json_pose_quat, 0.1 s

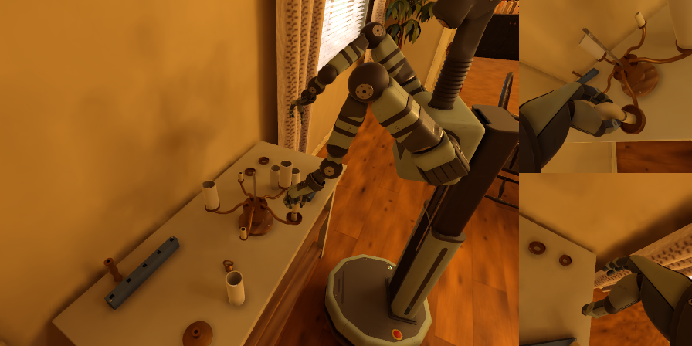R 524 -241 1094, 0 0 -100, 71 -71 0, 68, tips 13 -1 104, 20 79 105, 6 80 105, -8 34 55. L 448 190 965, 2 -1 -100, -97 -24 -2, 24, tips 12 -20 104, 20 -58 105, 5 -57 105, -9 -36 47. Base. Camera 363 905 1642, 23 -77 -60, -96 -27 -2
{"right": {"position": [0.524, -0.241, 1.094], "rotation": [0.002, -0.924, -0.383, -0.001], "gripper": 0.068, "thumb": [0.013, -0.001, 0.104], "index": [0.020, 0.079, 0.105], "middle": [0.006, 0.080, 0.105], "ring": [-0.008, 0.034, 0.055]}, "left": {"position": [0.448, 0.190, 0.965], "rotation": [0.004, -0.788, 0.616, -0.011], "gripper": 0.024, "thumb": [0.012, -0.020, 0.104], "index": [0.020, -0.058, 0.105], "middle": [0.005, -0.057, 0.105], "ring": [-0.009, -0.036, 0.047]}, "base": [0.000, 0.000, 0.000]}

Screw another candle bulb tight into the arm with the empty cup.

{"right": {"position": [0.523, -0.241, 1.094], "rotation": [0.002, -0.924, -0.383, 0.000], "gripper": 0.069, "thumb": [0.012, -0.002, 0.104], "index": [0.020, 0.080, 0.105], "middle": [0.006, 0.081, 0.105]}, "left": {"position": [0.448, 0.191, 0.965], "rotation": [0.002, -0.682, 0.731, -0.011], "gripper": 0.010, "thumb": [0.014, -0.040, 0.098], "index": [0.018, -0.047, 0.103], "middle": [0.005, -0.049, 0.102]}}
